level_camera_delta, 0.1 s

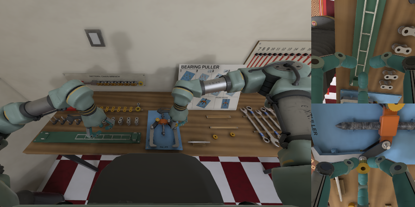R 111 498 311, 1 100 0, 50 0 86, 18, tips 0 -17 146, 14 8 146, -16 9 146. L -262 466 262, 0 100 0, -62 0 79, 24, tips 0 20 133, 17 -10 133, -17 -10 133. Base. Head 0 46. Camera 566, 0 73 69, 100 0 0

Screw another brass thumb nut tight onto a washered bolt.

R499508500500500500485t500514493i480489488m521489488 L500500500500500500499t500500500i500500500m500500500 B500500500
